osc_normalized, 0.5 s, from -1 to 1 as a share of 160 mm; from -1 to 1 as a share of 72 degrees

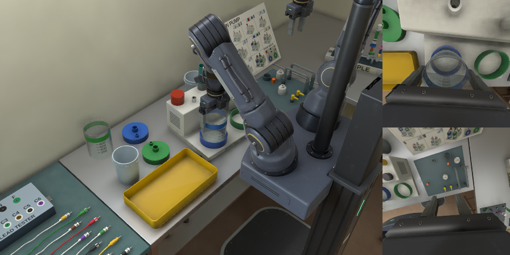R 350 -383 325, 0 0 -100, -17 -98 0, 46. L 363 102 131, 0 0 -100, -9 -100 0, 105. Base. Camera -383 999 1121, 52 -54 -66, -72 -70 0

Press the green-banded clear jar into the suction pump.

[0.000, 0.000, 0.000, 0.000, 0.000, 0.000, 0.16, -0.004, 0.003, 0.002, 0.000, -0.003, 0.002, -0.99, 0.000, 0.000, 0.000]
